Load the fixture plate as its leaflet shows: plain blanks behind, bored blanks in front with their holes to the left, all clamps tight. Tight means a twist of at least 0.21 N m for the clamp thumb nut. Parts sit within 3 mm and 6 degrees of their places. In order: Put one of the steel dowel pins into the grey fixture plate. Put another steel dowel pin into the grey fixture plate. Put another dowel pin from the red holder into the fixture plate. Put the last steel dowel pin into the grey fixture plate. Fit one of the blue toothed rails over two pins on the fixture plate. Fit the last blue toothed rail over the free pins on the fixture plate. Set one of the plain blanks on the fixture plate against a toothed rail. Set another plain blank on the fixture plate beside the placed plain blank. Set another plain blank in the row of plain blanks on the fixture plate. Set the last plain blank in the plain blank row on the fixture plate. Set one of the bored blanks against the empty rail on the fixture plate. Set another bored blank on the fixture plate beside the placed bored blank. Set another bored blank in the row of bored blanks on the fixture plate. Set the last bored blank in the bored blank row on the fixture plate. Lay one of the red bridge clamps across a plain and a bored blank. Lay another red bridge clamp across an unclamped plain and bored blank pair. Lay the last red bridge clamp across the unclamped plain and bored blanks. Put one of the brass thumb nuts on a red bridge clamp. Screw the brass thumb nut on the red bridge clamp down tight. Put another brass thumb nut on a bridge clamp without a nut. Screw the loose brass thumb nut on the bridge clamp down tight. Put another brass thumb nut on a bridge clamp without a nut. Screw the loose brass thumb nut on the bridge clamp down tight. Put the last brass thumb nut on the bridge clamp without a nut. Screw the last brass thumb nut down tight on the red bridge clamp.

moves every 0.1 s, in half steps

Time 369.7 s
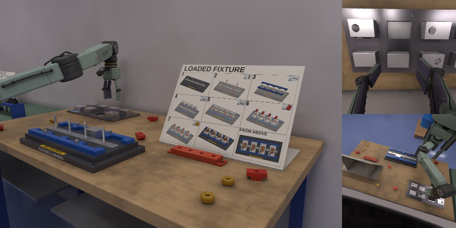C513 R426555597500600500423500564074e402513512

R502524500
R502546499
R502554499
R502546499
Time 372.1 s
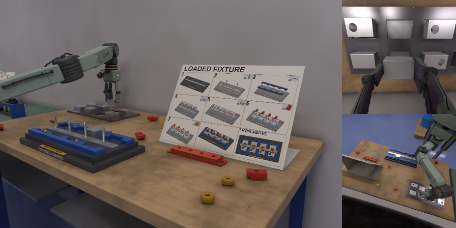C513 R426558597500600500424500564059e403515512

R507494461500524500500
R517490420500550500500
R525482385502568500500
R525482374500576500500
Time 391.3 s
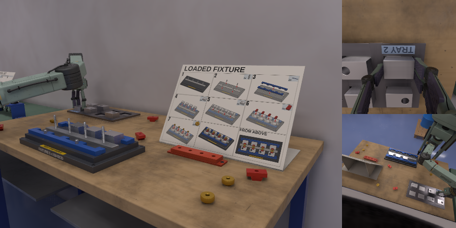C513 R377568612500600500424500565059e398523525

R500448500
R500440500
R500458500
hold
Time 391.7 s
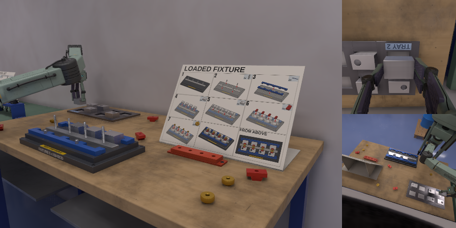C513 R377558612500600500424500564059e396518526

hold
hold
R508492459e520484457
R518486416e538470415
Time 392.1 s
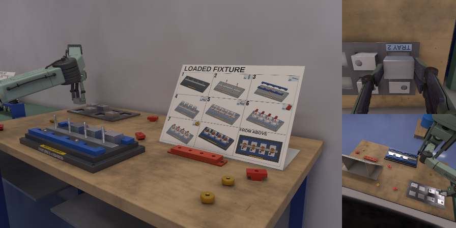C513 R377557609500600500423500564059e398516523

R525480385e547474388
R525480374500498502500e542484382
R526480371
R527478369
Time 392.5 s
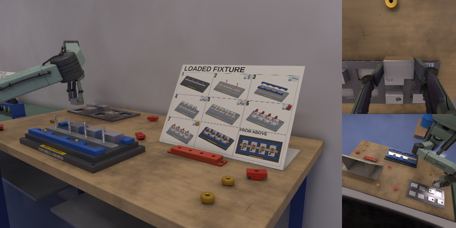C513 R383554584501600501423500564059e407512498

R525478368
R526480371498498501500e507498374
R527480369e489478364
R527478369e478480364
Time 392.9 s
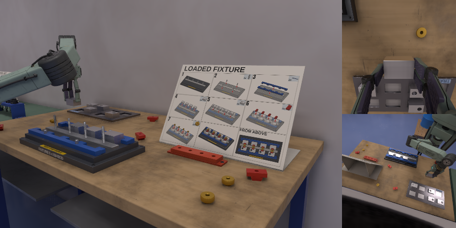C513 R388549556500600501422499563059e408511470

R525478368e475498371
R526480371e459492367
R526480371e447490368
R525478368498498500500e430486371
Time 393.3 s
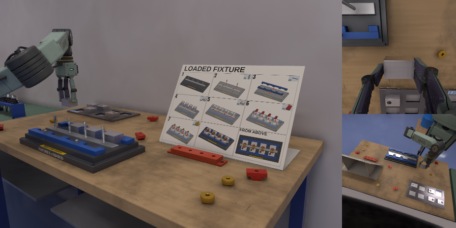C513 R393546532500600501422499563059e400510441

R524478370e425496382
R526482372e419502391
R522492386498500501500e421502408
R517506408e436512430
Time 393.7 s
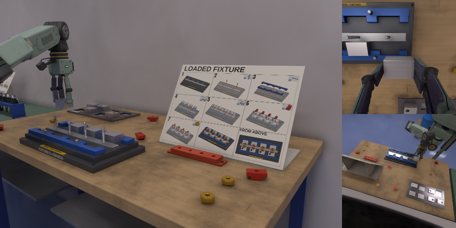C513 R398542505500600501422500562059e383510418

R511532445e467526457
R505554477
R501552494
R498532500
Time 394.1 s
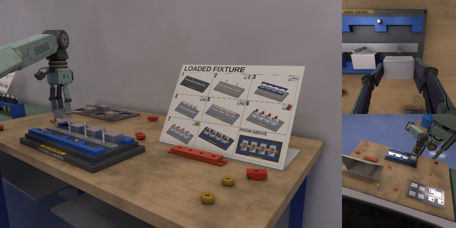C513 R400551495500600500422500562059e379516412

R498514500
hold
hold
hold
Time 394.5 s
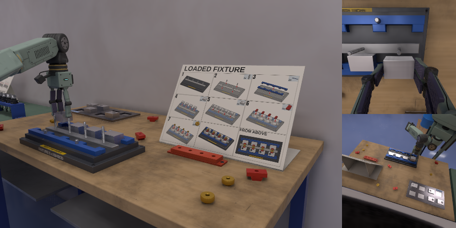C513 R400553495500600500422500562059e379517411

R502510500
R502522500
R500528502
R500528502
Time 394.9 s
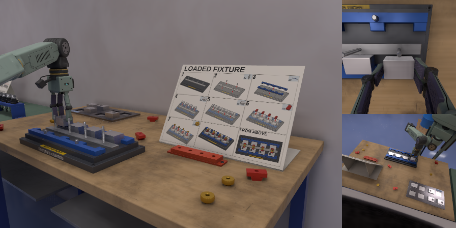C513 R400557495500600500422500562059e379519411

R500526500
R500520498
hold
R500502500
hold
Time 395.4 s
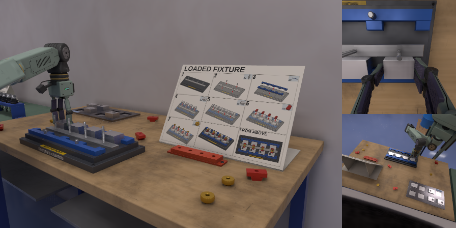C513 R400561495500600500422500562059e379522410

hold
R500500500500500500514
R500500500500500500512
hold
hold
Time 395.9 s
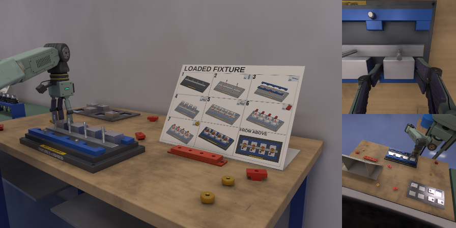C513 R400561495500600500422500562071e379522410

hold
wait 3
R500498500
R500494500
R499478504
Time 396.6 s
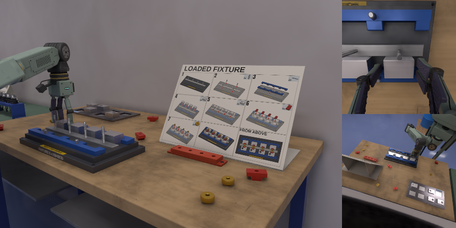C513 R400560495500600500422500562072e379522410

R499456512e505468514
R498454536500500500505e519458531
R494470570e542456557
R491490601e559458580
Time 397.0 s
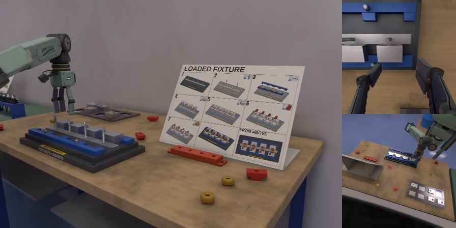C513 R400553503500600500422500562072e384514417

R489500617e564458597
R489502625500500500505e561460609
R490504623
R489504625
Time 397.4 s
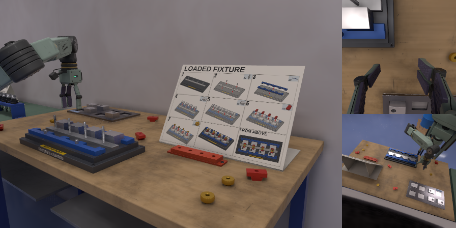C513 R398553529500600499422500562077e397505440

R489504625502500499497
R489502627e543512625
R489502627502502500500e536520628
R489506625502502500500
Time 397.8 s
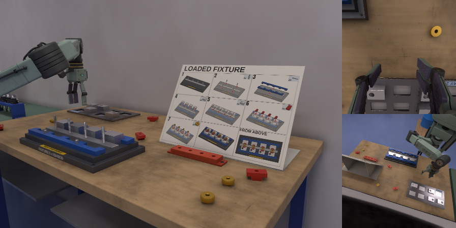C513 R395553558499600499423500563074e405506467

R491504627
R489504627
R491504627
R491504625
